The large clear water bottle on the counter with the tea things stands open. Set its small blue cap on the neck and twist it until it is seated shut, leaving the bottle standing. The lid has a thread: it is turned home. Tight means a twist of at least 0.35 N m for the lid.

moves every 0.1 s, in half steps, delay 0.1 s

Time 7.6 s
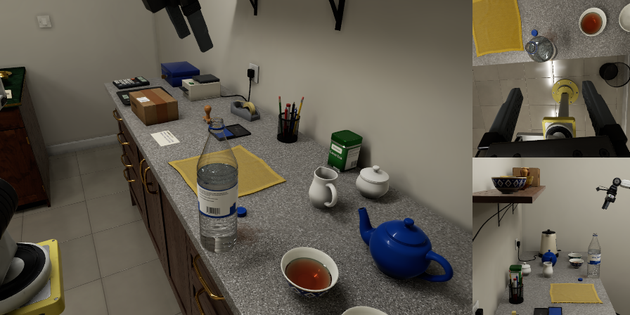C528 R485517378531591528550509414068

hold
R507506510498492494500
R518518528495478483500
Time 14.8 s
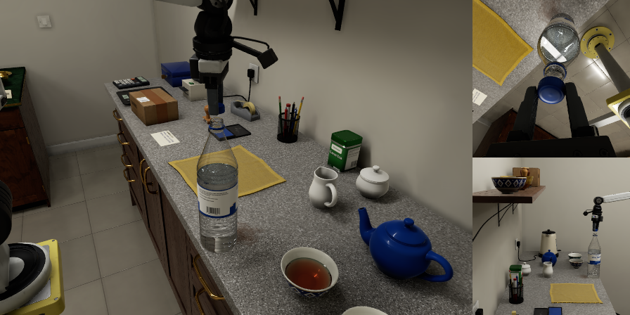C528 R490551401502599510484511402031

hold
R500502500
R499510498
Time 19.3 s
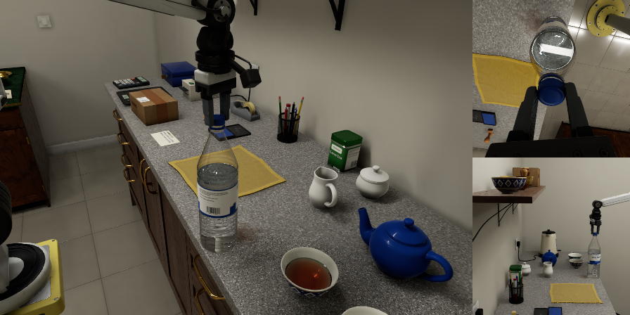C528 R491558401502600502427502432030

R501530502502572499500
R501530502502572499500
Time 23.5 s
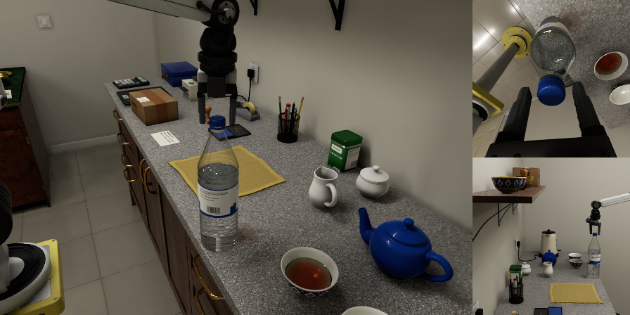C528 R491558401498600500600502499046

R500494500500500500522
R500472500503500497500
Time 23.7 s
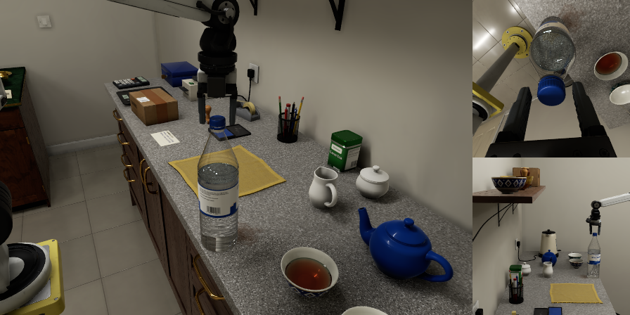C528 R491558401498600500600502500057

R498446499505500490500
R495428497512500478500
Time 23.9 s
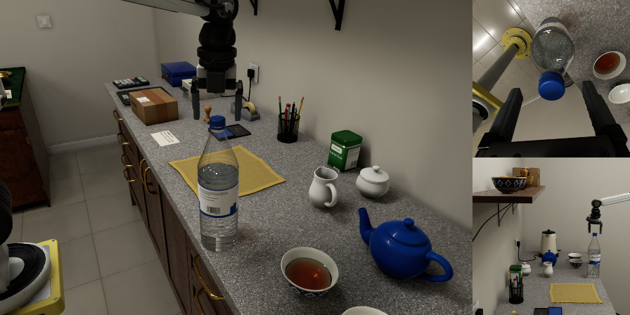C528 R491556401499600501600501500068

R493424496520500467500
R493434496524500462500
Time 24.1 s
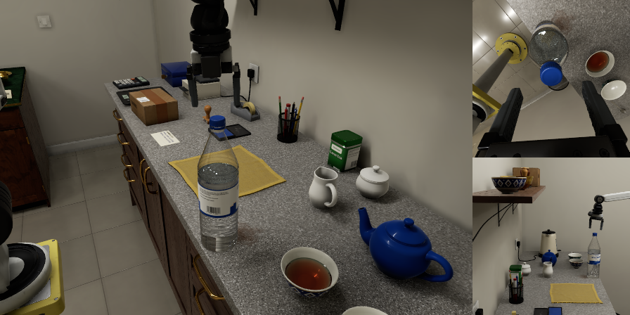C528 R490547401509599507600491499068

R493448496525500464500
R495466497519500472500
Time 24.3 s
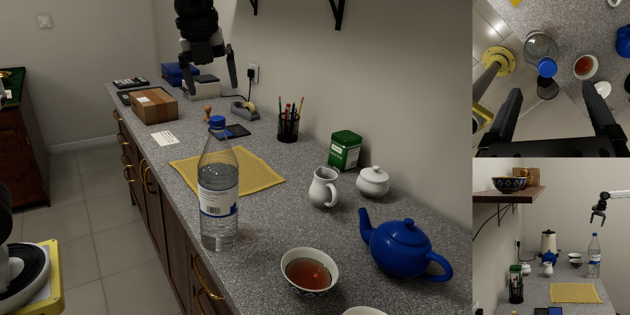C528 R489540401523596515597477498068

R497480497513500482500
R499492498505500490500
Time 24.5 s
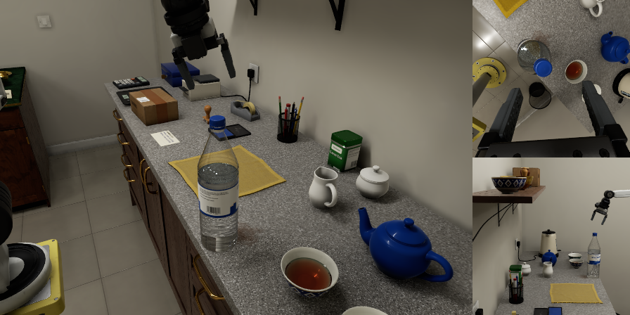C528 R489537400531593521595469496068

hold
R500500500500500500500
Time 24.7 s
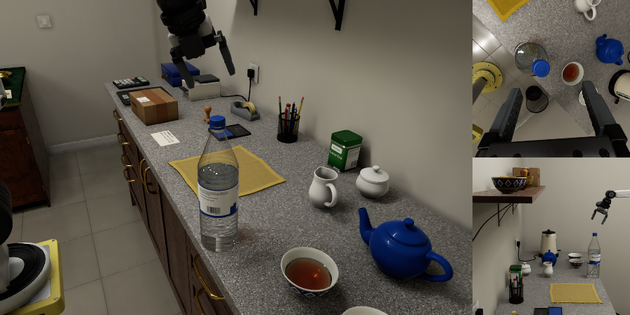C528 R489537400534591523594466496068

hold
hold
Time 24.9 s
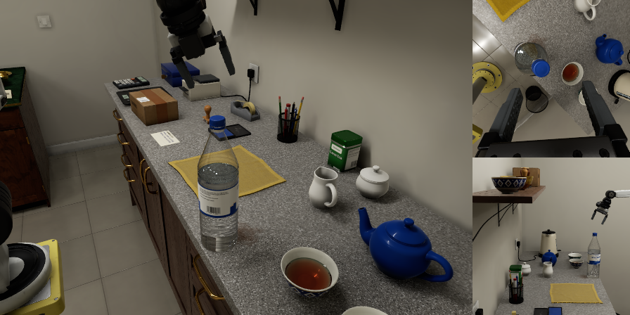C528 R489537400534591523594466496068

hold
hold
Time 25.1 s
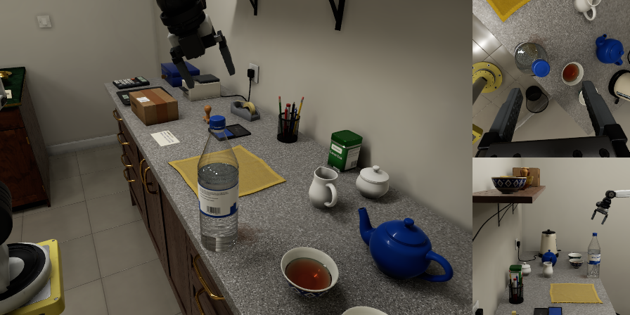C528 R489537400534591523594466496068

hold
hold
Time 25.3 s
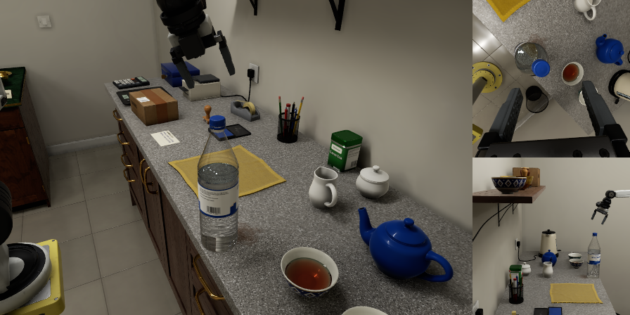C528 R489537400534591523594466496068

hold
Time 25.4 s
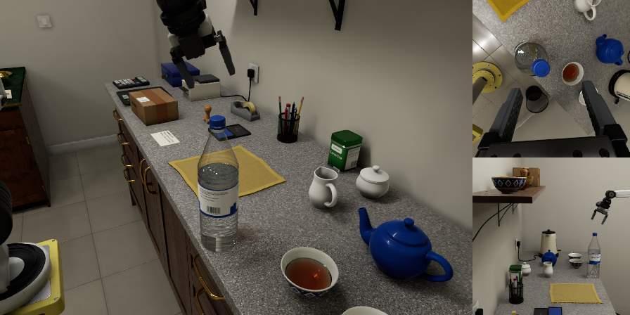C528 R489537400534591523594466496068

hold
hold
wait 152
done
